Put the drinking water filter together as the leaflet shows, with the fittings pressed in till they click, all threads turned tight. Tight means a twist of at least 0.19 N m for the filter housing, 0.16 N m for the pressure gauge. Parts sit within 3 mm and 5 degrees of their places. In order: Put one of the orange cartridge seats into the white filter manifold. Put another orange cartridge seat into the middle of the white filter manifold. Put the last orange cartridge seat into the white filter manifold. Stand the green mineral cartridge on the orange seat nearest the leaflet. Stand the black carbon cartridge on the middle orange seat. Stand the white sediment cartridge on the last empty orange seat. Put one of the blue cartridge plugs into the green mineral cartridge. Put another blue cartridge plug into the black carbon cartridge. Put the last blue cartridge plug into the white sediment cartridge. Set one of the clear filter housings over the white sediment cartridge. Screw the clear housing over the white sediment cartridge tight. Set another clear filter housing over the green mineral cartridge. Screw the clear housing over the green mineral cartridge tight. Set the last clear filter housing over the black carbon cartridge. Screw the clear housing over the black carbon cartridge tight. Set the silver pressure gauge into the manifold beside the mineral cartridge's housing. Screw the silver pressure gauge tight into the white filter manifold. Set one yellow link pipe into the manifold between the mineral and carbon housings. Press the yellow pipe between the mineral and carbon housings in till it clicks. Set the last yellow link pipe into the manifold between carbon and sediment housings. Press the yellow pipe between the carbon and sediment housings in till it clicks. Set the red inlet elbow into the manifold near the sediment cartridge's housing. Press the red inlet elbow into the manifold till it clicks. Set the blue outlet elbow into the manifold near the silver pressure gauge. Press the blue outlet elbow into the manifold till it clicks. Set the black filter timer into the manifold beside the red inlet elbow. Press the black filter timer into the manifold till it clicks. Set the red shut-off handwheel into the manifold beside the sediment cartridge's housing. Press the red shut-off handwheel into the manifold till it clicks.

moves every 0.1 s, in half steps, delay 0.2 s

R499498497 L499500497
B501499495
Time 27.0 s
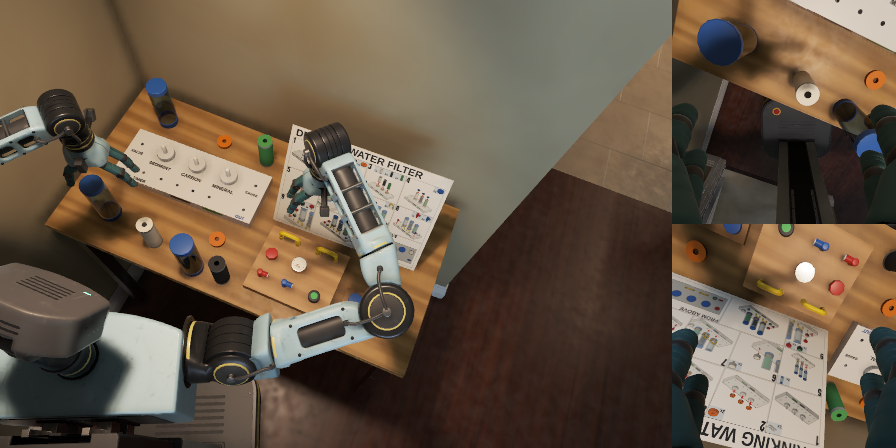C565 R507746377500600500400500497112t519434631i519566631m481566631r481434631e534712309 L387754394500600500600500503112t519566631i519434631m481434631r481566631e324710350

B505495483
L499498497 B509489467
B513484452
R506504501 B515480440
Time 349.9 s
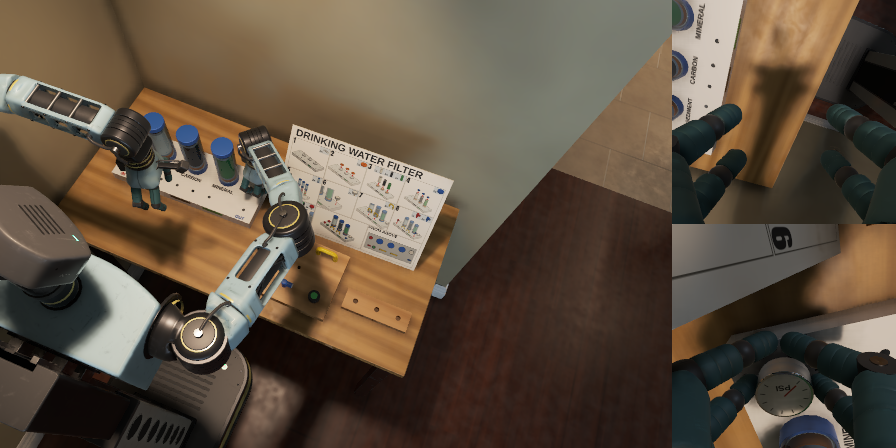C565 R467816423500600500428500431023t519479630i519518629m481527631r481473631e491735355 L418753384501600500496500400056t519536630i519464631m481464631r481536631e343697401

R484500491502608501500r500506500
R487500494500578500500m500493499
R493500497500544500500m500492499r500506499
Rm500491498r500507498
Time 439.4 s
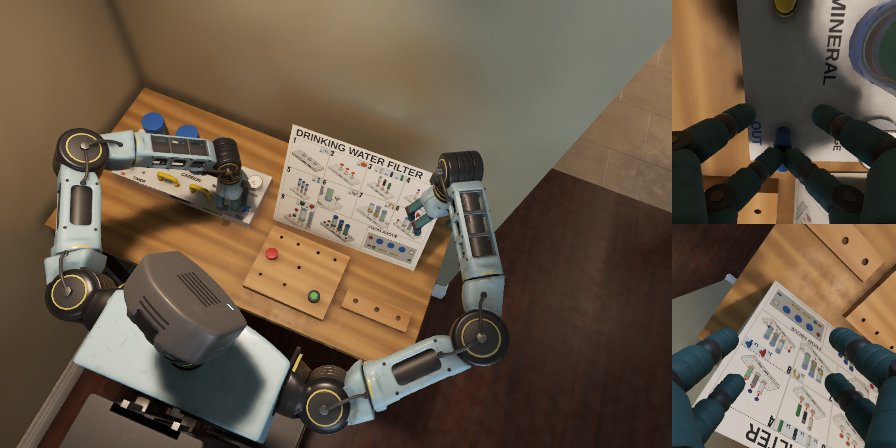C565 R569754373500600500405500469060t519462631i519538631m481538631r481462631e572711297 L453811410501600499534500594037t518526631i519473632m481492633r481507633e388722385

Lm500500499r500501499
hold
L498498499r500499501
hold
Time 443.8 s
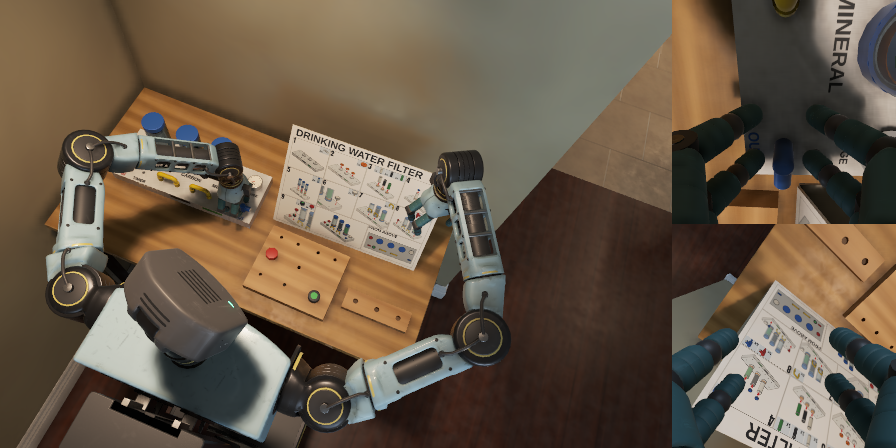C565 R569753372500600500405500469060t519462631i519538631m481538631r481462631e572710296 L452816410500600500534500594028t518522631i519478631m481478631r481522631e389725385

Lm500517494r500483494
Lm500517494r500483494
Lm500516493r500484493
Lm500516493r500484493
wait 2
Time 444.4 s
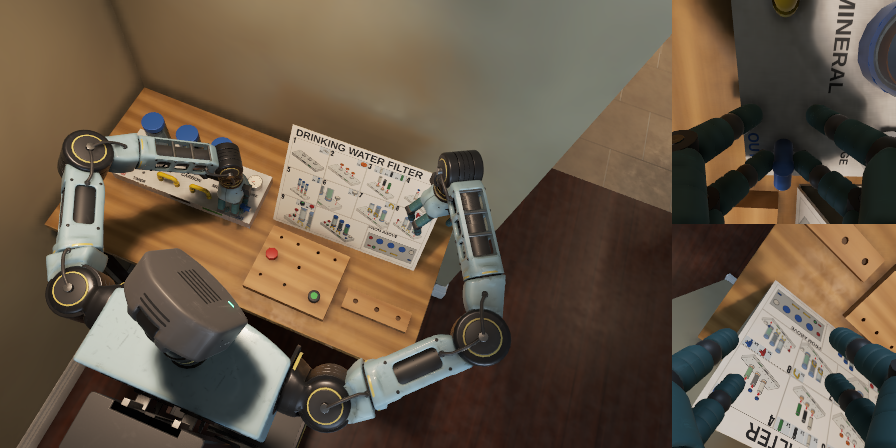C565 R569754372500600500405500469060t519462631i519538631m481538631r481462631e572710296 L452816410499600500534500594028t518522631i519478631m481486630r481513629e389725385

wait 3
L499496497
L499494497
hold
hold
Lm500508497r500492497
Lm500500499r500499500
Lt500502500i500498500m500498500r500502500
Lt500505500i500495500m500496500r500504500
Lt500508500i500492500m500488500r500512500
L498494499t500505500i500495500m500488501r500513501
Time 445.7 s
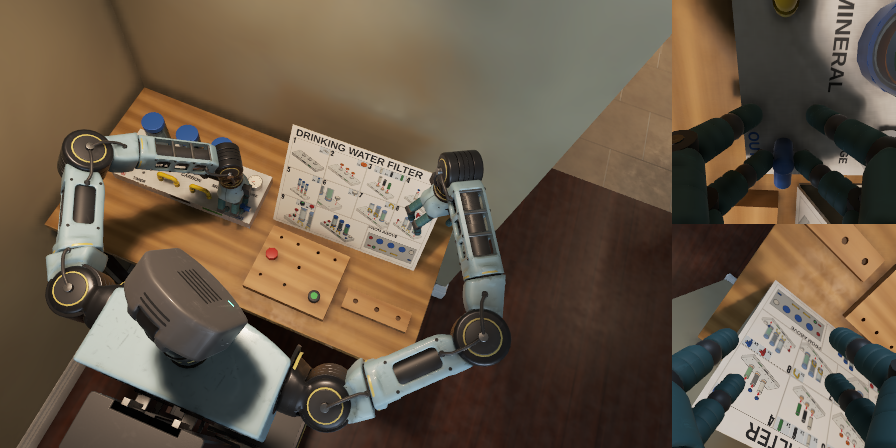C565 R569753372500600500405500469060t519462631i519538631m481538631r481462631e573710296 L452815409500600500534500594032t518524631i519476631m481484630r481516630e389725385

L498478499m500490501e504484500
L502458494e501474498
L520438474e503466497
L540430448500498500500
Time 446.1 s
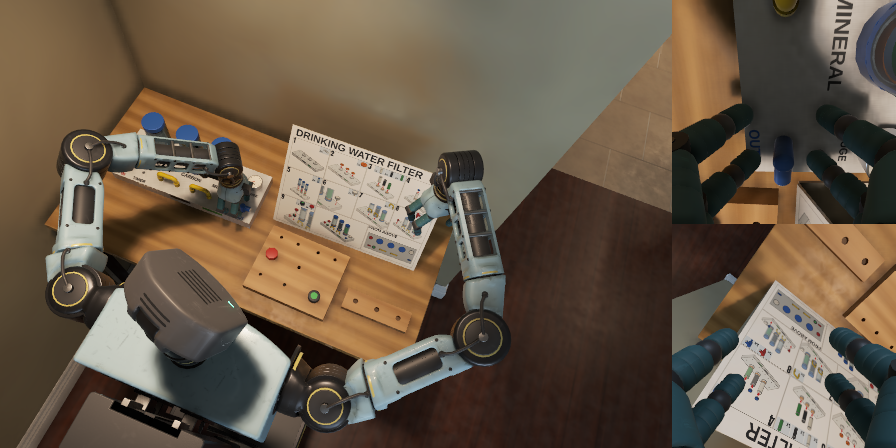C565 R569754372500600500405500469060t519462631i519538631m481538631r481462631e572710296 L453813410500600500534500594042t518529631i519471631m481473631r481528631e389723385

L563444420m500499500
L578468401
L586488391
L589496388
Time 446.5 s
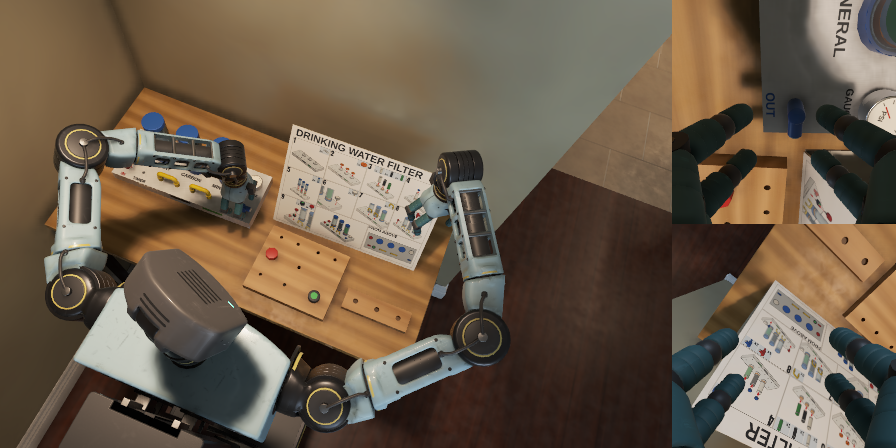C565 R569753372500600500405500469060t519462631i519538631m481538631r481462631e572710296 L461803399500600500534500594042t518529631i519471631m481472631r481528631e392718385

L592498387498498499500
L591500385
L591498385e606498487
L591500385e606500480
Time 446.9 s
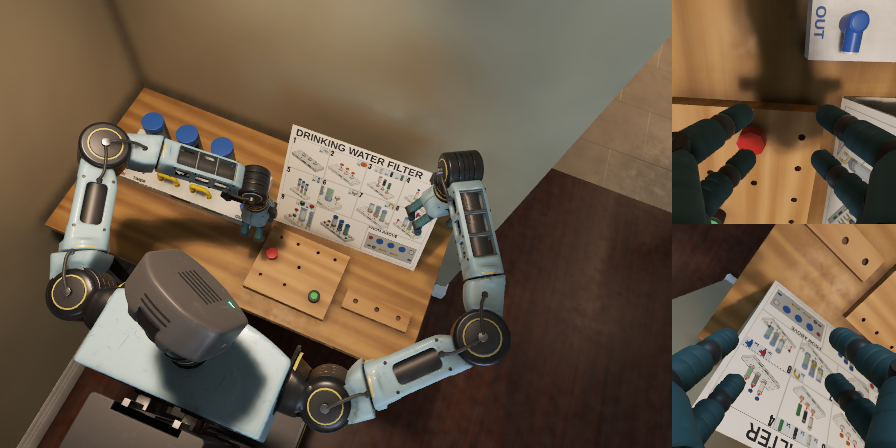C565 R569754372500600500405500469060t519462631i519538631m481538631r481462631e572710296 L474803383499600500533500594042t518529631i519471631m481471631r481528631e406717385

L591498385
L590500386501498498500
L587504389
L579512397
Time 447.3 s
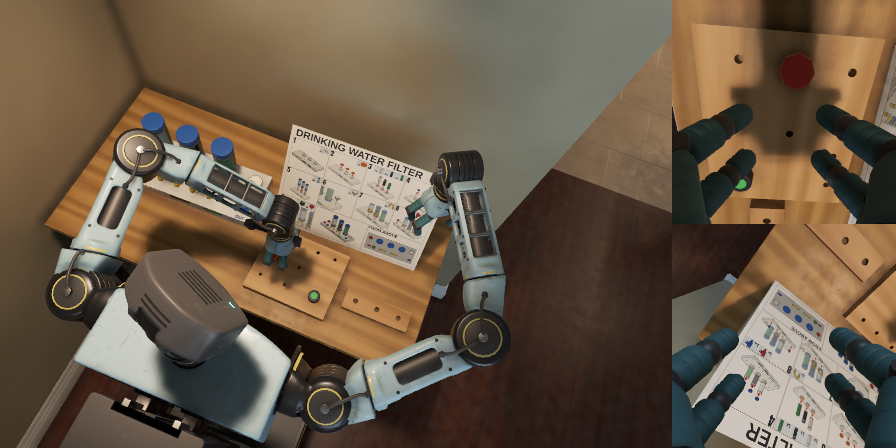C565 R569754372500600500405500469060t519462631i519538631m481538631r481462631e572710296 L489803365499600500533500595042t518529631i519471631m481471631r481528631e424717381

L557530424
L532542457498500499500
L512536483
hold
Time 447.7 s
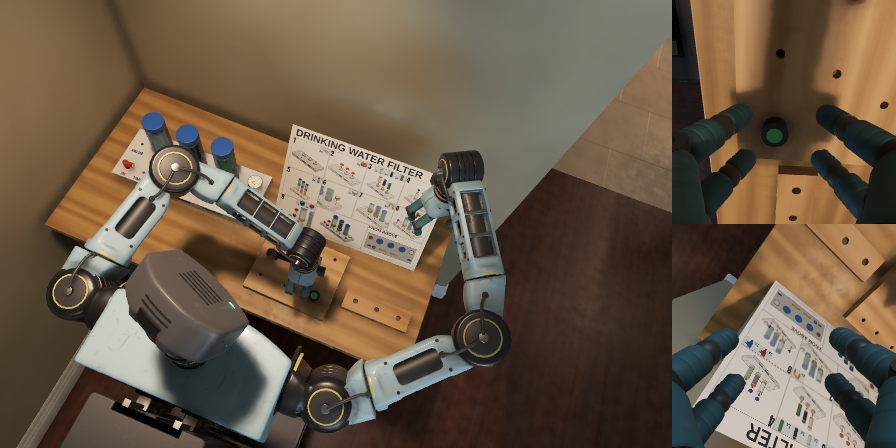C565 R569754372500600500405500469060t519462631i519538631m481538631r481462631e572710296 L501806350499600501532500595042t518529631i519471631m481471631r481528631e437721375

hold
hold
hold
L496510498
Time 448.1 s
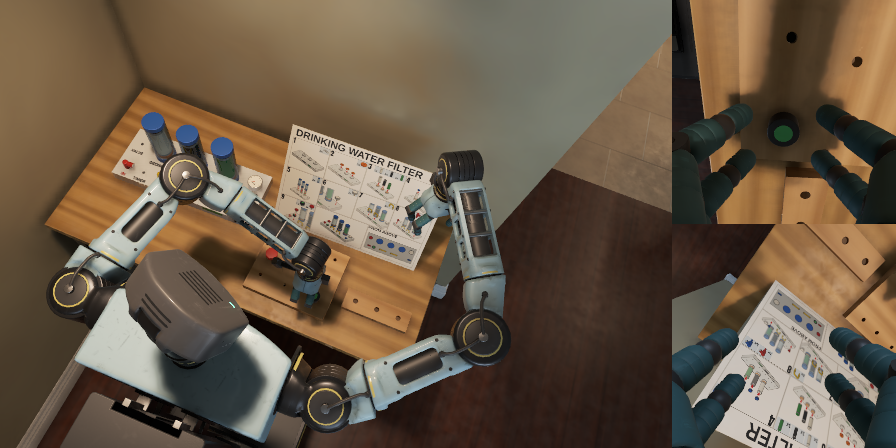C565 R569754372500600500405500469060t519462631i519538631m481538631r481462631e572710296 L502810349499600500532500595042t518529631i519471631m481471631r481528631e438723374

L496524498
L498540499
L498548499
L499548497
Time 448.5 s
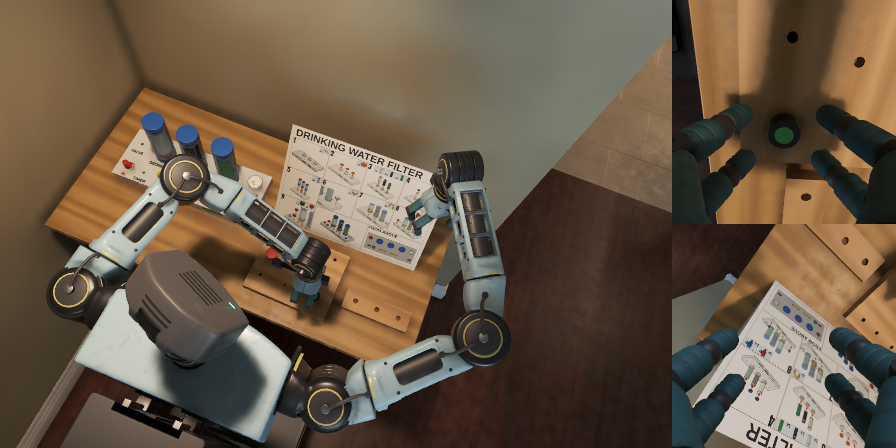C565 R569754372500600500405500469060t519462631i519538631m481538631r481462631e572710296 L502812349499600500532500595042t518529631i519471631m481471631r481528631e438725374

L498540499
L496526498
hold
hold
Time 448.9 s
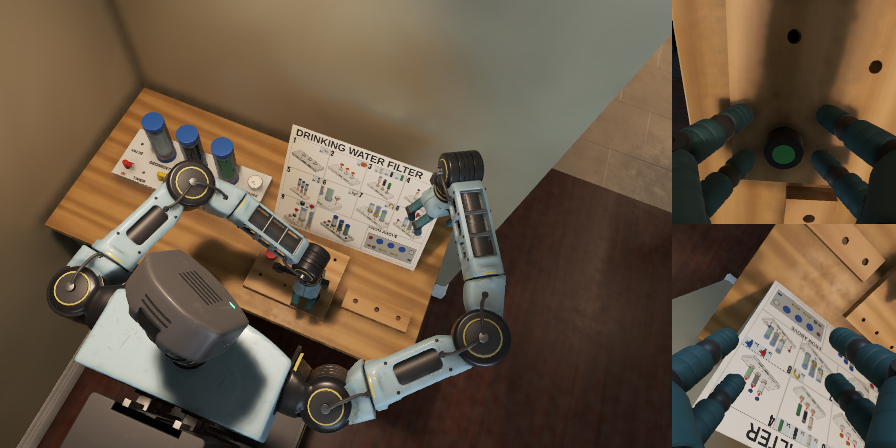C565 R569754372500600500405500469060t519462631i519538631m481538631r481462631e572710296 L502820349499600500532501595042t518529631i519471631m481471631r481528631e440729373

L498500499
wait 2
Lm500512501r500488501
Lm500521494r500479494
Lm500521494r500479494
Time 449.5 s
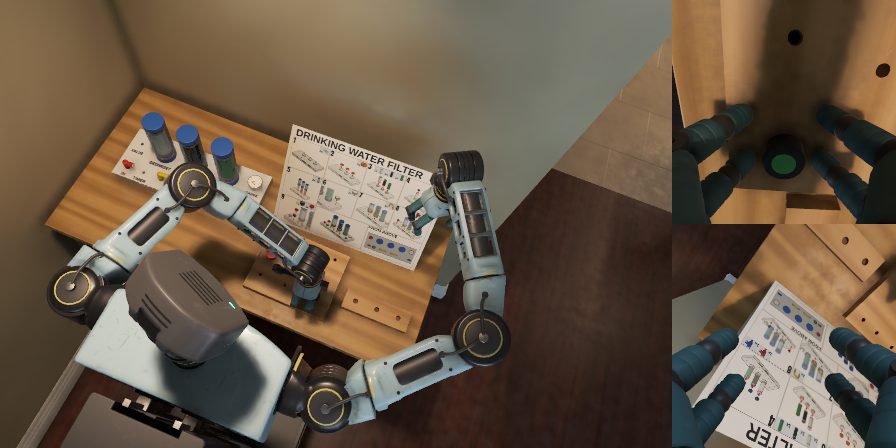C565 R569754372500600500405500469060t519462631i519538631m481538631r481462631e572710296 L502820349499600500532500595042t518529631i519471631m481473631r481527631e440729373

Lm500521492r500479492
hold
hold
Lm500520492r500480492
hold
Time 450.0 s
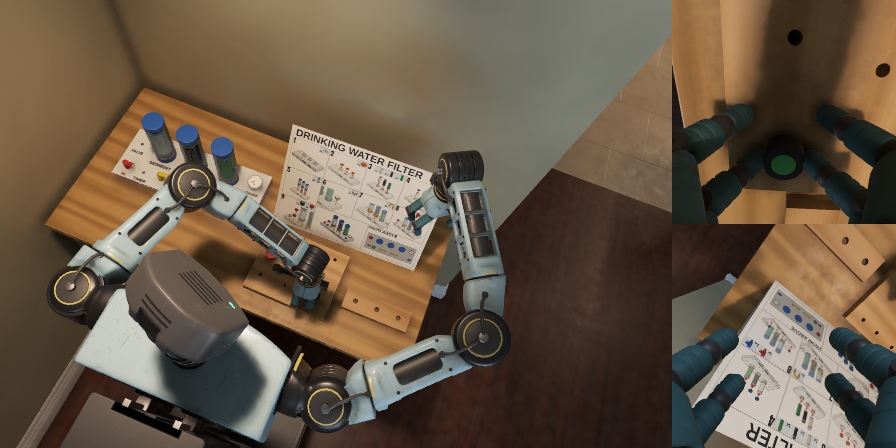C565 R569754372500600500405500469060t519462631i519538631m481538631r481462631e572710296 L502820349499600500532500595042t518529631i519471631m481479630r481520631e440729373

hold
L498480499
L498458499
L498424499
L496400498
L498376499
L496364498500500500500
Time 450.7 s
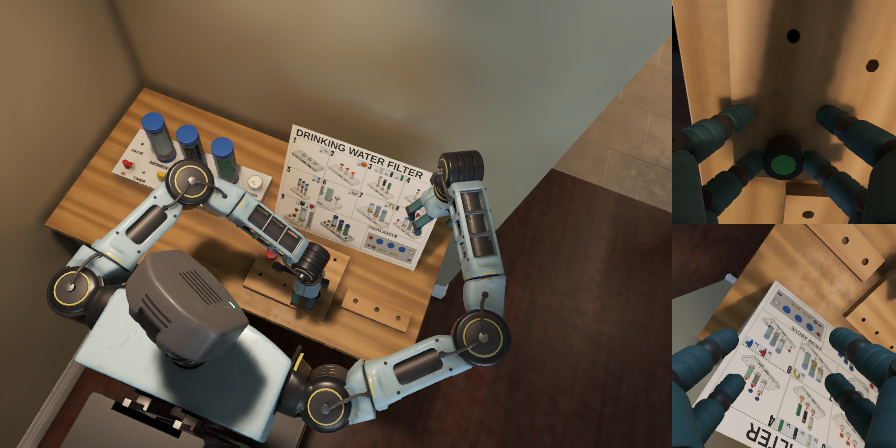C565 R569754372500600500405500469060t519462631i519538631m481538631r481462631e572710296 L502811349500600500532500595042t518529631i519471631m481479630r481520631e438724375

L496356498
L493356501
L477368514
L452386530
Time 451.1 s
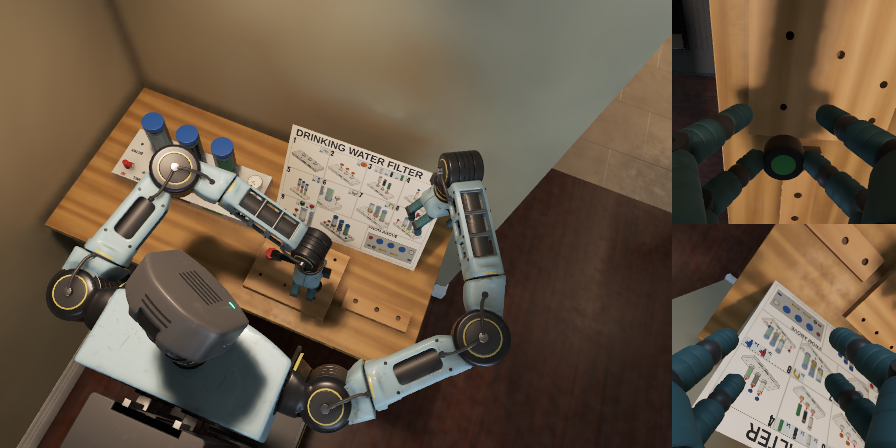C565 R569754372500600500405500469060t519462631i519538631m481538631r481462631e572710296 L502789349500600500532500595042t518529631i519471631m481479630r481520631e433713375

L422424549500498500500
L399458568499496502500
L384484578
L378496582499496502500e370498525
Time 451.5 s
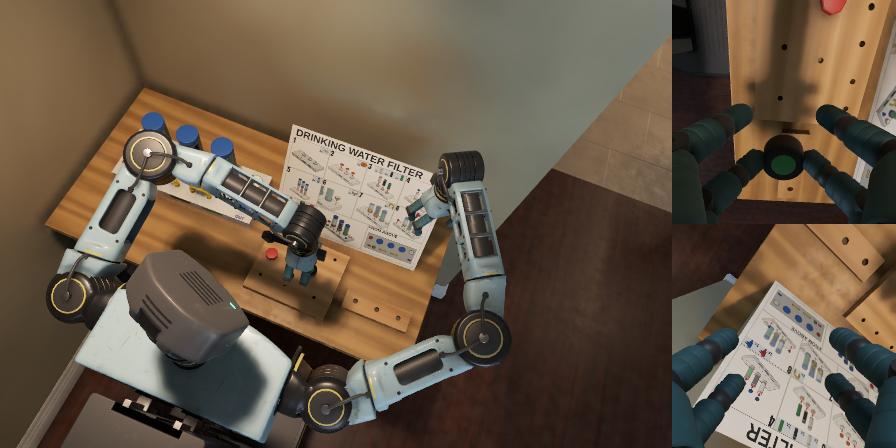C565 R569754372500600500405500469060t519462631i519538631m481538631r481462631e572710296 L495775354500600500531500595042t518529631i519471631m481479630r481520631e421706379

L377500584499496502500e367502515
L375500583499496502500
L375500583499496502500
L375500583501496503500
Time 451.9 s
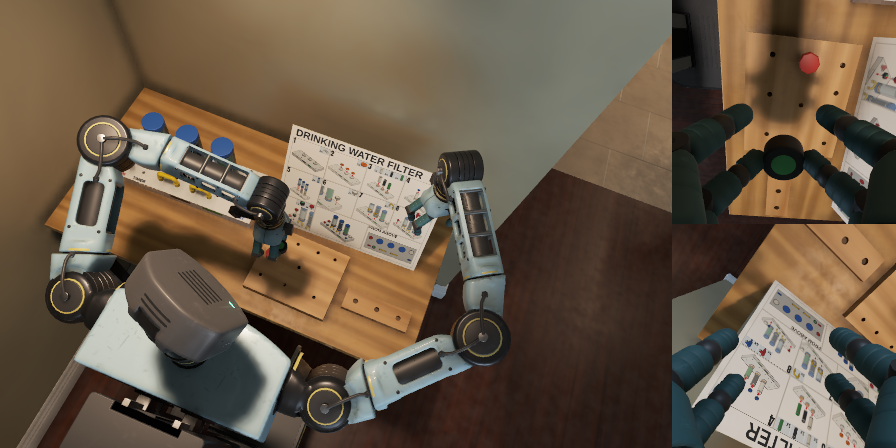C565 R569754372500600500405500469060t519462631i519538631m481538631r481462631e572710296 L476773368500600500529500596042t518529631i519471631m481479630r481520631e399706382

L375502583501496503500
L375502583501496503500
L375502583501496503500
L375500583500496500500e398524458
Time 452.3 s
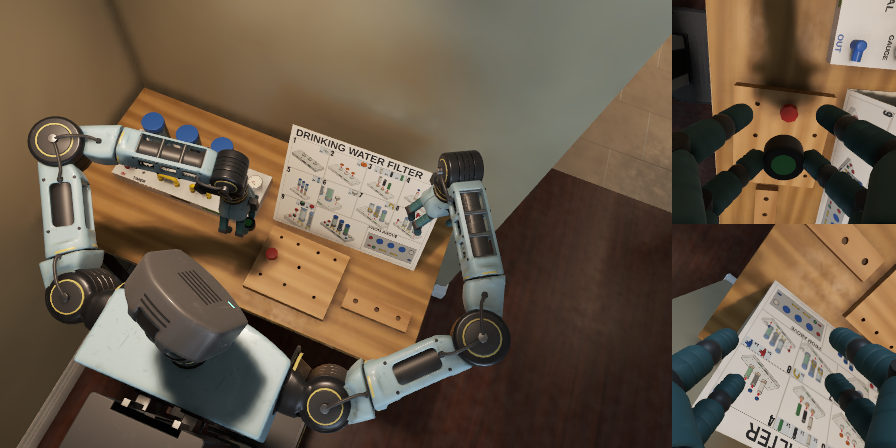C565 R569753372500600500405500469060t519462631i519538631m481538631r481462631e572711296 L457773381500600500527500596042t518529631i519471631m481479630r481520631e378710380

L375500583502494501500
L377500584
L375502583501496503500
L377502584501496503500
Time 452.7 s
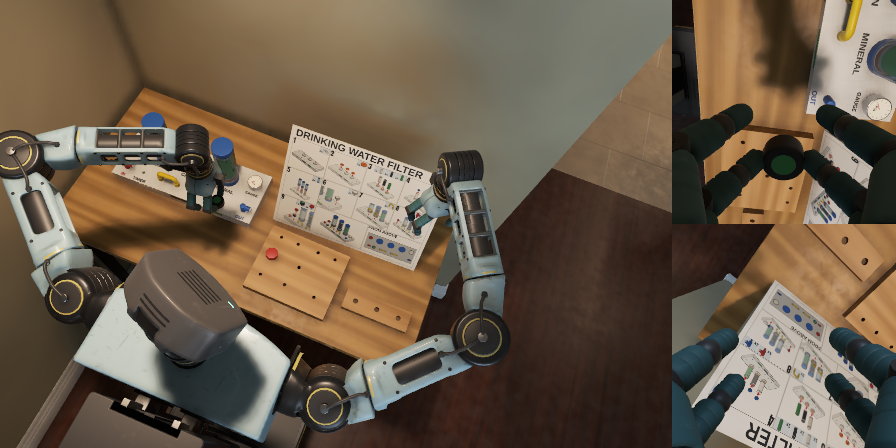C565 R569753372500600500405500469060t519462631i519538631m481538631r481462631e572710296 L435773397501600500525500597042t518529631i519471631m481479630r481520631e362714373

L375502583499496502500
L375502583501496503500
L375502583501496503500
L375502583501496503500
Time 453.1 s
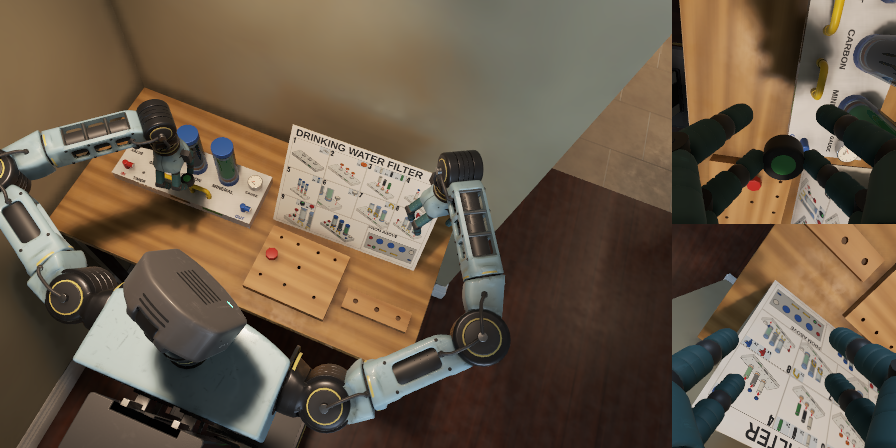C565 R569753372500600500405500469060t519462631i519538631m481538631r481462631e572710296 L416773411501600500523500597042t518529631i519471631m481479630r481520631e353718366

L375500583501496503500
L375502583501496503500e497498497
L378510580501496503500e502498501
L387526576501496503500
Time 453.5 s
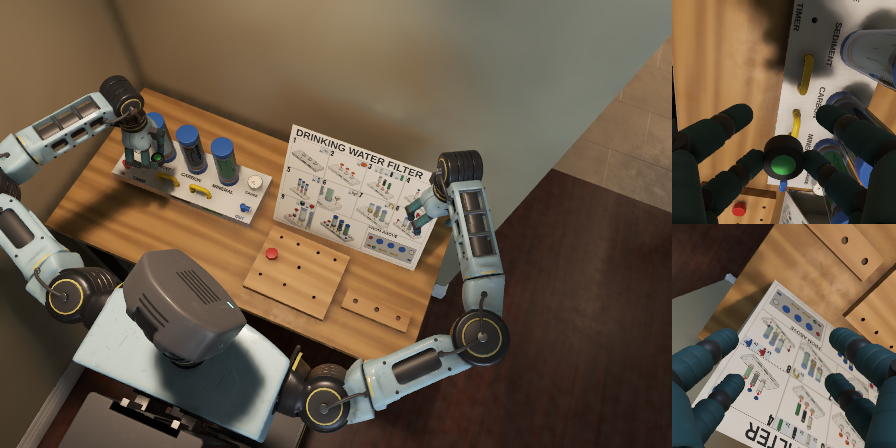C565 R569753372500600500405500469060t519462631i519538631m481538631r481462631e572710296 L399774423501600499521500598042t518529631i519471631m481479630r481520631e350721364

L415562557
L444600535
L471628516
L488634503
